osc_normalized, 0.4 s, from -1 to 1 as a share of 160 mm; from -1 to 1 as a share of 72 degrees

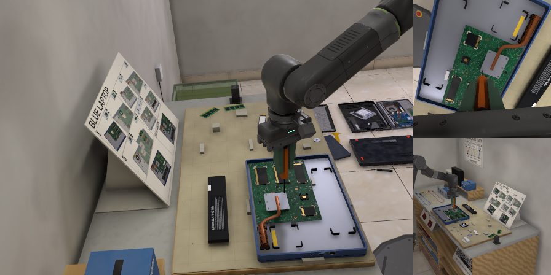R 457 405 127, 0 0 -100, 60 80 0, 17. Base. Camera 226 1138 724, 42 -72 -55, -89 -44 -10

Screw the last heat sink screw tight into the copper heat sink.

[0.002, 0.001, -0.001, -0.002, 0.003, -0.350, 1.00, 0.000, 0.000, 0.000]
